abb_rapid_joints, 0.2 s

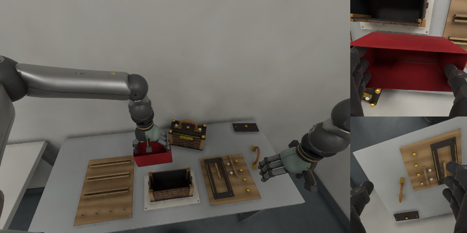R joints 116 69 -130 127 -71 -2 55, 392 -347 269, 1 1 -100, 0 100 1, 108, tips 0 -64 145, 23 62 147, 0 62 147, -23 62 147. L joints 94 33 -109 107 -70 1 85, 474 136 234, -4 -5 -100, -21 98 -4, 115, tips 0 64 146, 23 -68 147, 0 -68 147, -23 -68 146. Torso joints 932. Base. Camera 134 6 831, 66 6 -75, 9 -100 0
T_ROB_R: MoveAbsJ [116.4,68.8,-130.4,127.2,-71.4,-2.2,54.7], vmax, fine, tool0;
T_ROB_R: g_MoveTo 107.7;
T_ROB_R: Set_thumb [0.0,-63.7,144.7];
T_ROB_R: Set_index [23.0,61.7,146.6];
T_ROB_R: Set_middle [0.0,61.7,146.6];
T_ROB_R: Set_ring [-23.0,61.7,146.6];
T_ROB_L: MoveAbsJ [93.6,33.3,-109.1,107.2,-70.4,1.0,85.3], vmax, fine, tool0;
T_ROB_L: g_MoveTo 114.9;
T_ROB_L: Set_thumb [0.0,64.3,146.2];
T_ROB_L: Set_index [23.0,-68.4,146.8];
T_ROB_L: Set_middle [0.0,-68.4,146.8];
T_ROB_L: Set_ring [-23.0,-68.0,146.4];
Set_torso [931.7];
Set_base [0.0,0.0,0.0];

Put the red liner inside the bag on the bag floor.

T_ROB_R: MoveAbsJ [116.4,68.9,-130.4,127.2,-71.5,-2.1,54.7], vmax, fine, tool0;
T_ROB_R: g_MoveTo 108.1;
T_ROB_R: Set_thumb [0.0,-63.8,144.6];
T_ROB_R: Set_index [23.0,62.1,146.5];
T_ROB_R: Set_middle [0.0,62.1,146.5];
T_ROB_R: Set_ring [-23.0,62.1,146.5];
T_ROB_L: MoveAbsJ [91.8,30.0,-107.0,112.5,-70.8,-0.8,93.6], vmax, fine, tool0;
T_ROB_L: g_MoveTo 126.1;
T_ROB_L: Set_thumb [0.0,81.8,139.3];
T_ROB_L: Set_index [23.0,-78.4,143.0];
T_ROB_L: Set_middle [0.0,-79.1,142.1];
T_ROB_L: Set_ring [-23.0,-80.0,142.4];
Set_base [0.1,0.1,0.0];
